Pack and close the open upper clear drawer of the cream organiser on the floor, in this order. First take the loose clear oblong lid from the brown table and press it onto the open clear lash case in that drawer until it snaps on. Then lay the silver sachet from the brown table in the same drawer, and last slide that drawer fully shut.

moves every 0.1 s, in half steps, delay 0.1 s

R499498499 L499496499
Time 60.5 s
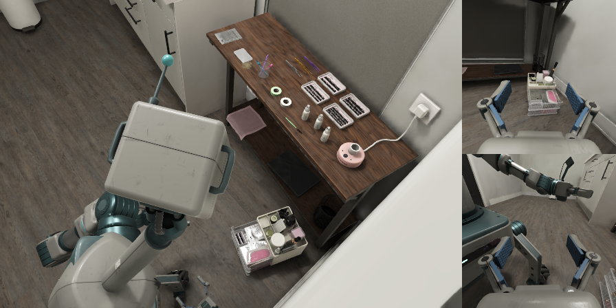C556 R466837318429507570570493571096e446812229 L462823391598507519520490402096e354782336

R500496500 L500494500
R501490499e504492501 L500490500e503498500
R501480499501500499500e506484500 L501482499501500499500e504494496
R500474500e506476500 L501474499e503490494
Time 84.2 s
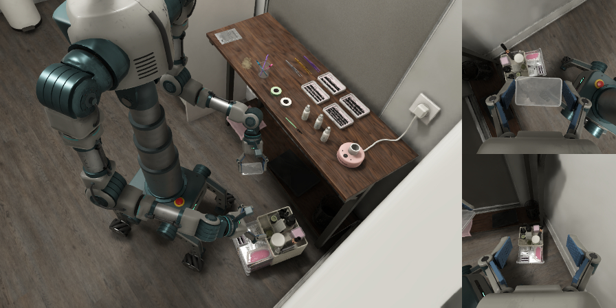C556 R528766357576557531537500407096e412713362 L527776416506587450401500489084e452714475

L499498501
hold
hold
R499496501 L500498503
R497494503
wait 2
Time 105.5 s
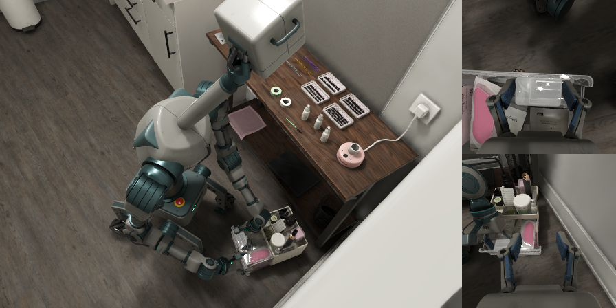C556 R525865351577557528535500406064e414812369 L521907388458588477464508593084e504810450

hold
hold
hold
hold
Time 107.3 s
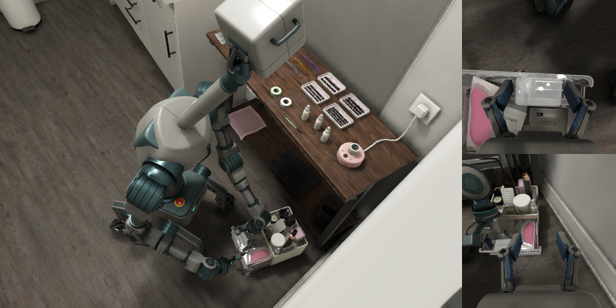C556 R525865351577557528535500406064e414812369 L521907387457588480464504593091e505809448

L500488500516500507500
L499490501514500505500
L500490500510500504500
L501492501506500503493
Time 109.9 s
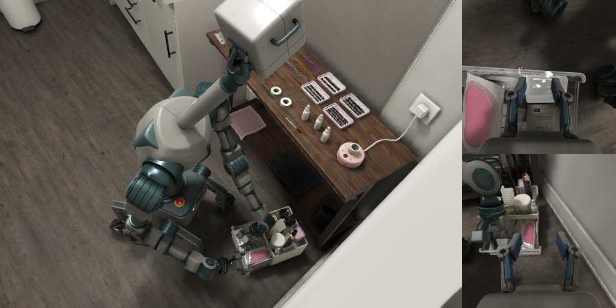C556 R525865351577557528535500406064e414812369 L522905388452588492464489593047e511805441

hold
L501490499
L501482496
L500476497
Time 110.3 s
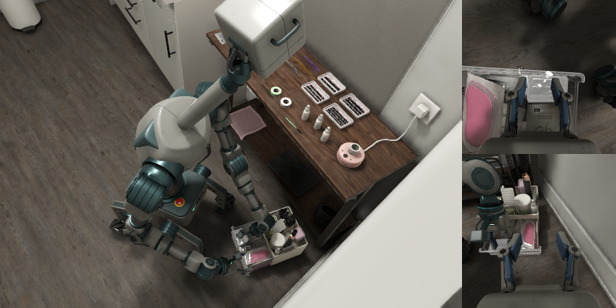C556 R525865351577557528535500406064e414812369 L523904388452588492464489593046e511805441

L499476501500502497496
L495486511498502487500
L490496519494500477494
L486502526492500470500
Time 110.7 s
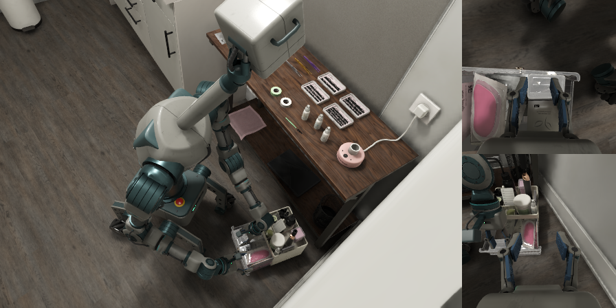C556 R525865351577557528535500406064e414812369 L522901389458590492464492593040e506809447

L485506524491502469500
L488510519493502473500
L493514513495500482500
L496510507497500492500
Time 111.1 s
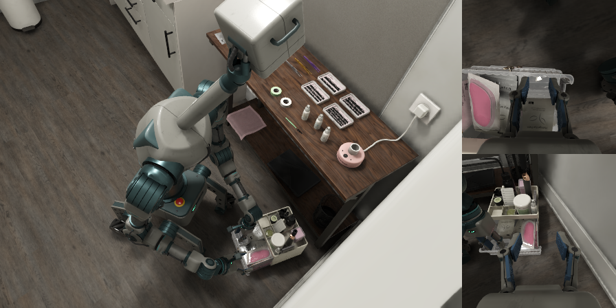C556 R525865351577557528535500406064e414812369 L520903393477596486464505593037e494814461

L497508503499500499497
L500504500
L500504500
L499506501
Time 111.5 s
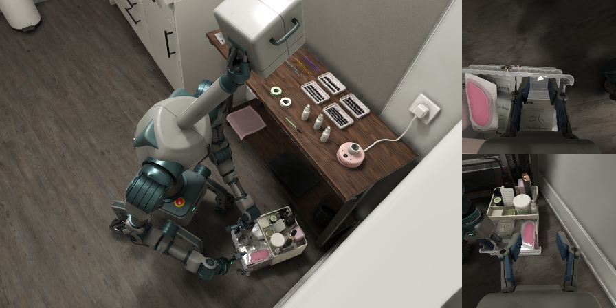C556 R525865351577557528535500406064e414812369 L519905394479597485465506593034e492814462

L500506503
L500506503
hold
L500504503
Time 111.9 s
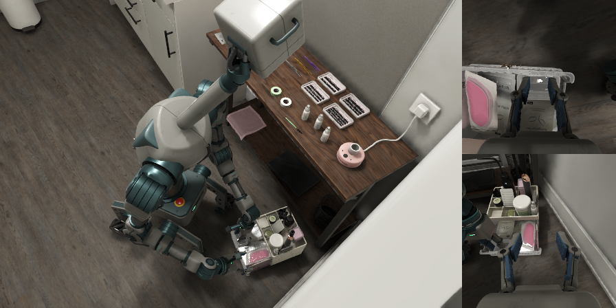C556 R525865351577557528535500406064e414812369 L519905393479597485465507593034e492814461

hold
hold
L499508501
L497514503
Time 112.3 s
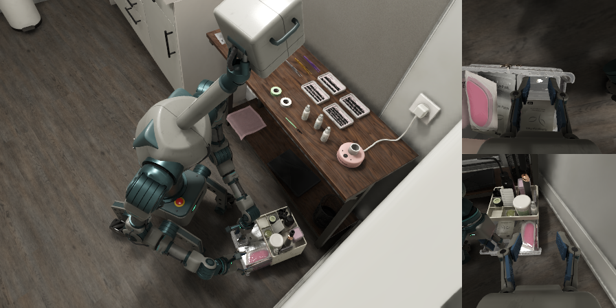C556 R525865351577557528535500406064e414812369 L519905393479597485465507593035e492814461

L496518501
L494522503
L494524503
L493526504
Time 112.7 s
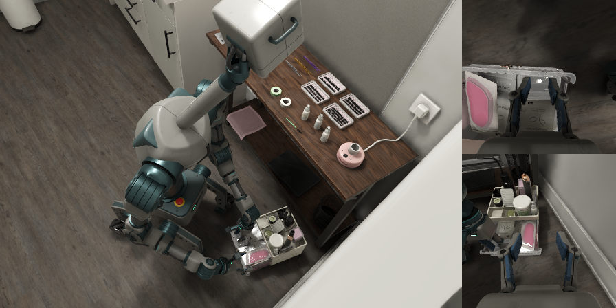C556 R525865351577557528535500406064e414812369 L519906393480597485465507593036e493814460

hold
L493524504
hold
L493526504
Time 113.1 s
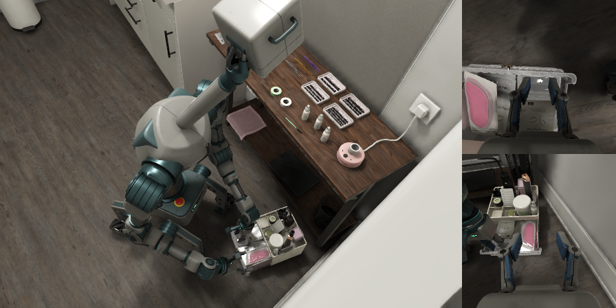C556 R525865351577557528535500406064e414812369 L519906393480597486464506593036e493814460

hold
L493526504499500501500
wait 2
L494522506499500501508
L494520506499500501510
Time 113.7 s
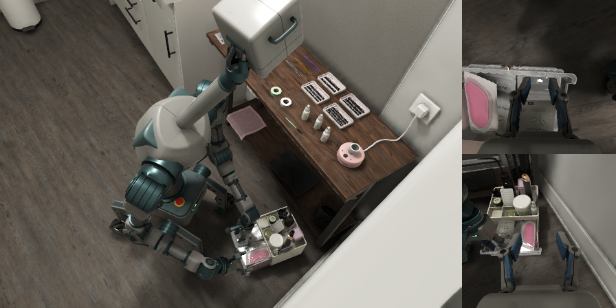C556 R525865351577557528535500406064e414812369 L519906393480597486465506593037e493814460

L496516507
L497506509499500501490
L497500509500500500490
L499496507501500501500
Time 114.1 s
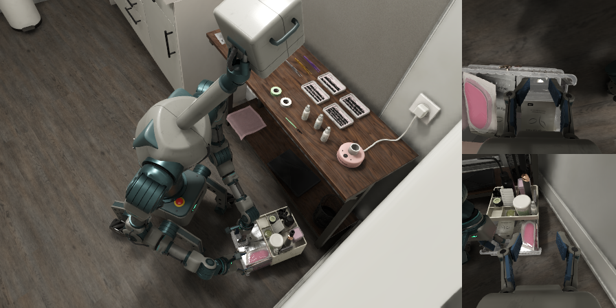C556 R525865351577557528535500406064e414812369 L519907393480597485464507593045e492814460

L500496508
L502492507
L500486506500500500503
L500480503
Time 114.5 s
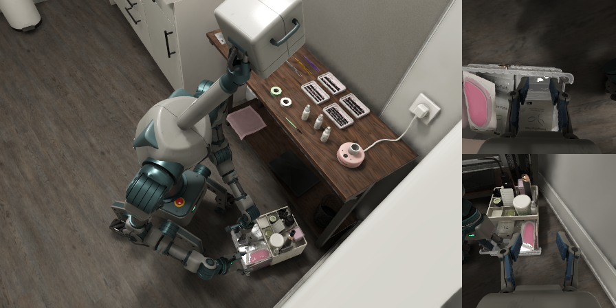C556 R525865351577557528535500406064e414812369 L520905394480597485464507593041e492815462

L503468506
L506454506500496503500
L506452511499488504500
L506454514496478504500
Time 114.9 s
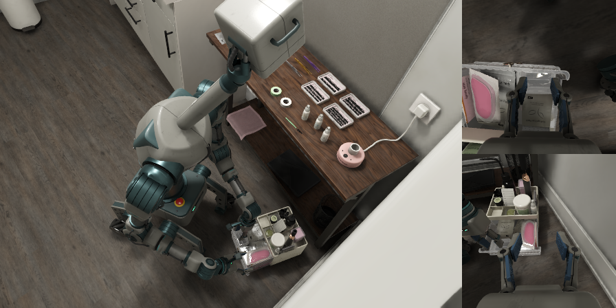C556 R525865351577557528535500406064e414812369 L520899395480597485463507593044e490815465

L505462518496470504500
L503472520494466506500
L503478520493464507500
L503480520494462506500
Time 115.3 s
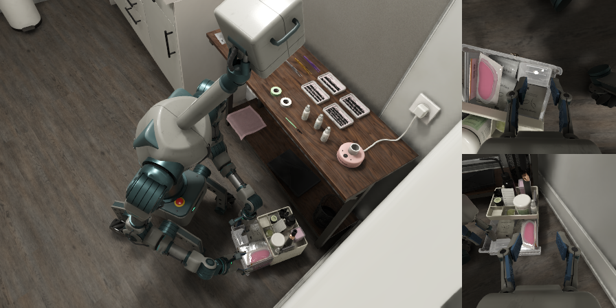C556 R525865351577557528535500406064e414812369 L522891398480596479448508585044e485816471

L503482520494464506500
L502482518494464506500
L502482518494464506500e471496516
L502482518494464506500
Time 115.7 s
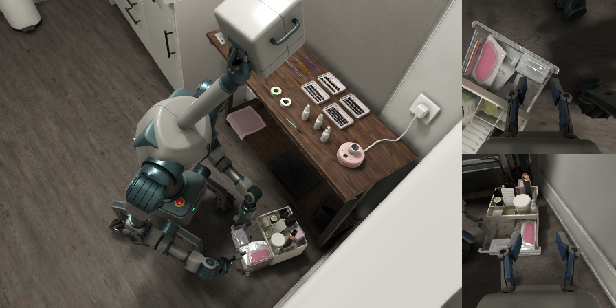C556 R525865351577557528535500406064e414812369 L523887403483593468425508565044e477815475

L503482520493464504500
L503482520493464504500
L503480520494464506500
L502480518493464507500
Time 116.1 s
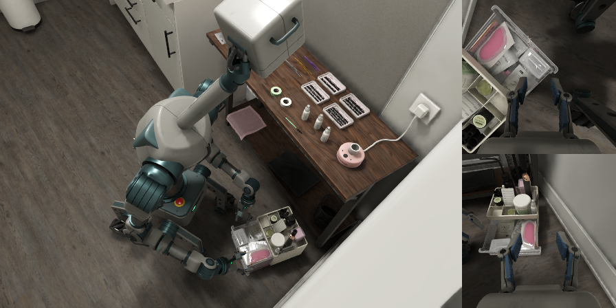C556 R525865351577557528535500406064e414812369 L524883407489591460410507542044e469814477

L502482518494464506500
L505482518494464506500
L505482518494464506500
L502482518493464504500
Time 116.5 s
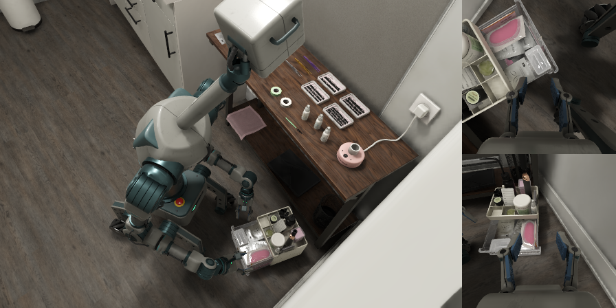C556 R525865351577557528535500406064e414812369 L525880411496589454401504516044e460812477

L502482516494468503500
L503486514496476504500
L503492508497486503500
L500496503
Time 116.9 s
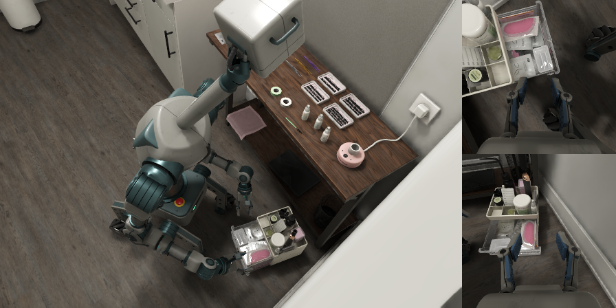C556 R525865351577557528535500406064e414812369 L525877415504587450400500493044e453810475

hold
hold
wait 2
R500492500 L501494499
R501486499e506494500 L503486500e503494494
